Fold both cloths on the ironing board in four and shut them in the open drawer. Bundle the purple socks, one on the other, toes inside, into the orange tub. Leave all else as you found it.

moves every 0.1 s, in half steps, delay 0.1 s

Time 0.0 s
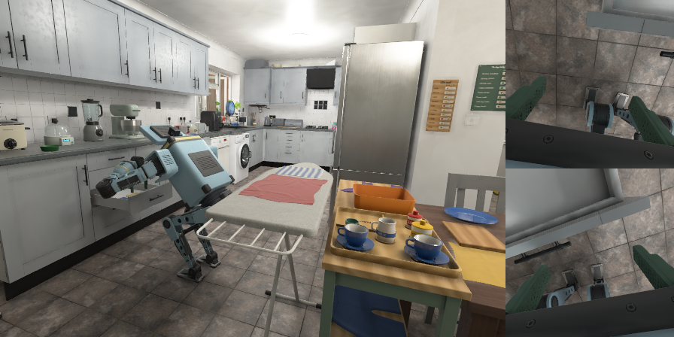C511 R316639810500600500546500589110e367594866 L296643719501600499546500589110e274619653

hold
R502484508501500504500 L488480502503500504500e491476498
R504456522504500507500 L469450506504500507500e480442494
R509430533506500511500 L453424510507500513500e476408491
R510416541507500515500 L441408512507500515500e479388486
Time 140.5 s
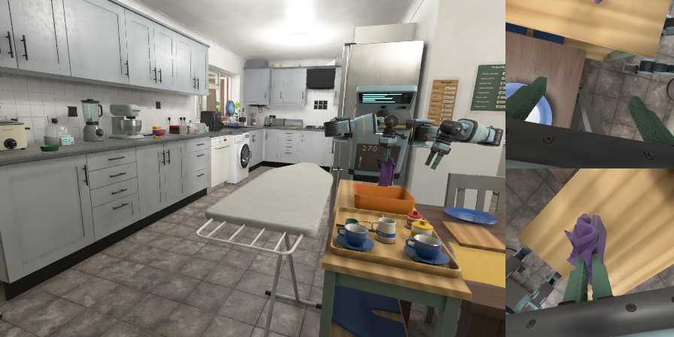C511 R684558615500600500423500436007e617518650 L734563595473596510535500594110e821522612

R512470520500508500500e503466504
R503490505
hold
hold
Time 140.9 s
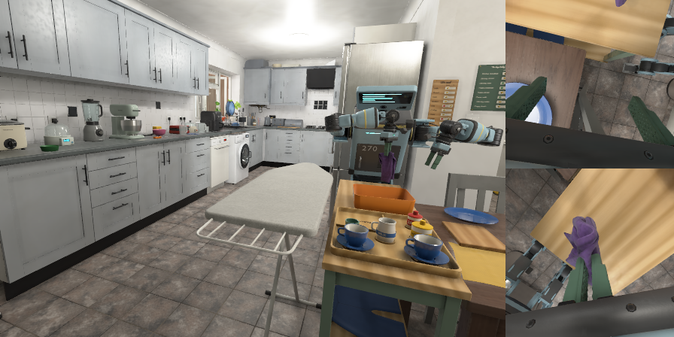C511 R686553619500600500420500440007e618511650 L734563595473596510535500594110e821522612

R500500500
hold
hold
hold
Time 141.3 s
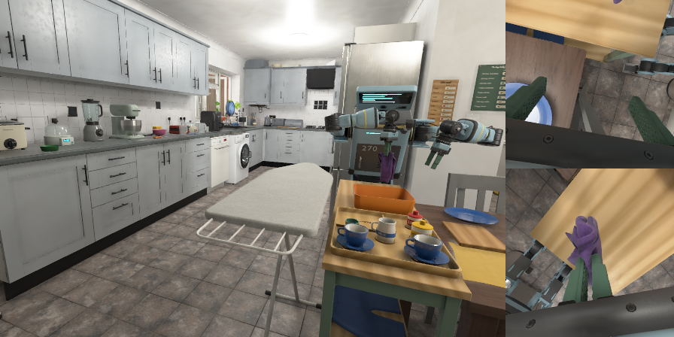C511 R686552619500600500420500440007e618511650 L734563595473596510535500594110e821522612

hold
hold
hold
hold
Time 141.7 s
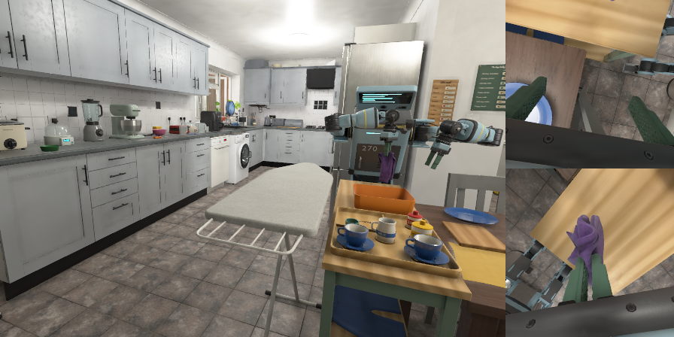C511 R686552619500600500420500440007e618511650 L734563595473596510535500594110e821522612

hold
hold
hold
hold
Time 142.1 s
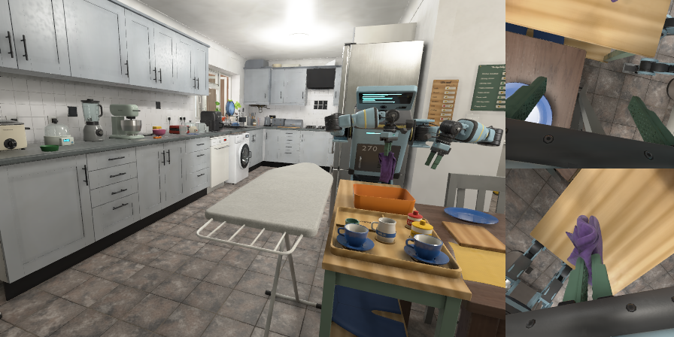C511 R686553619500600500420500440007e618511650 L734563595473596510535500594110e821522612

hold
hold
hold
hold
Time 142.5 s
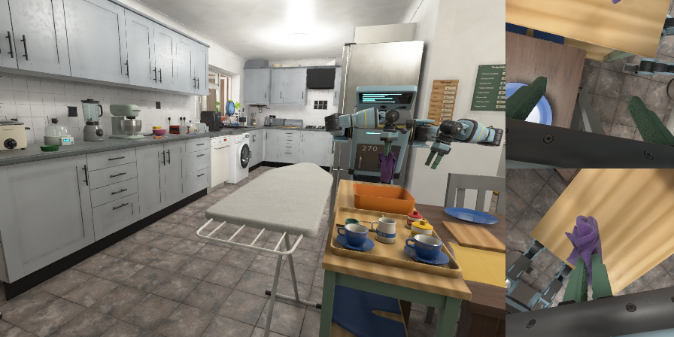C511 R686553619500600500420500440007e618511650 L734563595473596510535500594110e821522612

hold
hold
hold
hold
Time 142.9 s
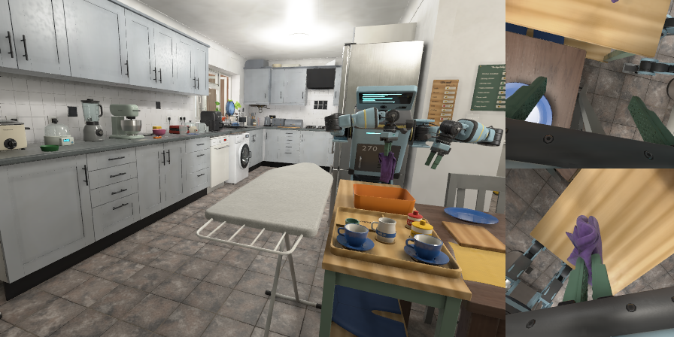C511 R686553619500600500420500440007e618511650 L734563595473596510535500594110e821522612

hold
hold
hold
R515496525500480500500
R533492550500460500500
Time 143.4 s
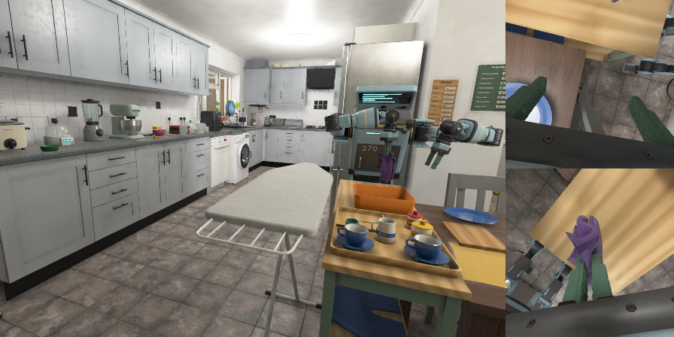C511 R686553619500600500420500440007e618511650 L734563595473596510535500594110e821522612

R541492563500446500500
R541500561502444500500
R523524532504458497500
R501548496507476496500
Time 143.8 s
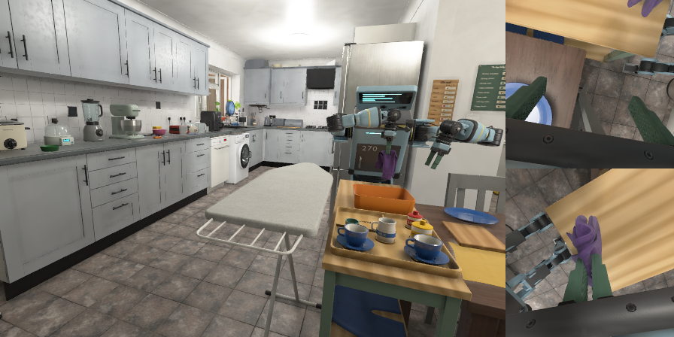C511 R694551631500600500447500415007e621511649 L734563595473596510535500594110e821522612

R488558472509488494500
R484556462509496494500
R479552459509500496500
R479550457511500496500e491528504
